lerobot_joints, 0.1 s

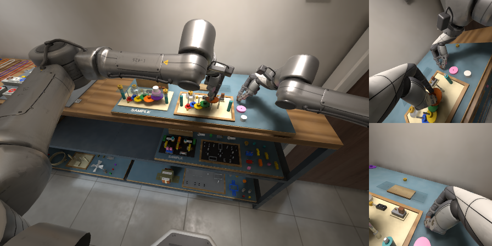R joints 65 63 -65 118 52 -55 87, 675 -136 903, 0 43 -90, 100 -1 0, 0, tips 17 39 134, 19 59 135, 7 48 68, -11 46 60. L joints 82 43 -67 123 57 -81 73, 590 -18 959, 0 0 -100, -91 42 0, 0, tips 17 -40 134, 17 -63 136, 7 -48 71, -11 -45 63. Torso joints 597. Base. Camera 134 12 1295, 67 11 -74, 16 -99 0
{"right_j1.pos": 64.7, "right_j2.pos": 62.7, "right_j3.pos": -64.8, "right_j4.pos": 118.0, "right_j5.pos": 52.2, "right_j6.pos": -55.5, "right_j7.pos": 87.2, "right_grip.pos": 0, "right_thumb_x.pos": 16.8, "right_thumb_y.pos": 39.5, "right_thumb_z.pos": 133.7, "right_index_x.pos": 18.5, "right_index_y.pos": 58.6, "right_index_z.pos": 135.4, "right_middle_x.pos": 6.7, "right_middle_y.pos": 48.2, "right_middle_z.pos": 68.1, "right_ring_x.pos": -10.8, "right_ring_y.pos": 45.6, "right_ring_z.pos": 60.1, "left_j1.pos": 82.3, "left_j2.pos": 42.9, "left_j3.pos": -67.3, "left_j4.pos": 123.2, "left_j5.pos": 57.5, "left_j6.pos": -81.4, "left_j7.pos": 73.3, "left_grip.pos": 0, "left_thumb_x.pos": 16.7, "left_thumb_y.pos": -39.7, "left_thumb_z.pos": 134.3, "left_index_x.pos": 16.9, "left_index_y.pos": -63.5, "left_index_z.pos": 135.8, "left_middle_x.pos": 7.0, "left_middle_y.pos": -48.3, "left_middle_z.pos": 70.7, "left_ring_x.pos": -10.7, "left_ring_y.pos": -45.2, "left_ring_z.pos": 63.0, "t1.pos": 597.2, "forward.pos": 0.0, "left.pos": 0.0, "turn_left.pos": 0.0}

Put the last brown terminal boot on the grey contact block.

{"right_j1.pos": 64.7, "right_j2.pos": 62.7, "right_j3.pos": -64.8, "right_j4.pos": 118.0, "right_j5.pos": 52.2, "right_j6.pos": -55.5, "right_j7.pos": 87.2, "right_grip.pos": 0, "right_thumb_x.pos": 17.4, "right_thumb_y.pos": 51.0, "right_thumb_z.pos": 130.0, "right_index_x.pos": 19.9, "right_index_y.pos": 46.8, "right_index_z.pos": 131.0, "right_middle_x.pos": 6.7, "right_middle_y.pos": 47.6, "right_middle_z.pos": 68.7, "right_ring_x.pos": -10.8, "right_ring_y.pos": 45.2, "right_ring_z.pos": 60.5, "left_j1.pos": 82.3, "left_j2.pos": 42.9, "left_j3.pos": -67.3, "left_j4.pos": 123.2, "left_j5.pos": 57.5, "left_j6.pos": -81.4, "left_j7.pos": 73.3, "left_grip.pos": 0, "left_thumb_x.pos": 16.9, "left_thumb_y.pos": -44.7, "left_thumb_z.pos": 133.0, "left_index_x.pos": 17.4, "left_index_y.pos": -58.2, "left_index_z.pos": 134.3, "left_middle_x.pos": 7.0, "left_middle_y.pos": -48.4, "left_middle_z.pos": 70.9, "left_ring_x.pos": -10.8, "left_ring_y.pos": -45.2, "left_ring_z.pos": 63.1, "t1.pos": 597.2, "forward.pos": 0.1, "left.pos": -0.1, "turn_left.pos": 0.0}
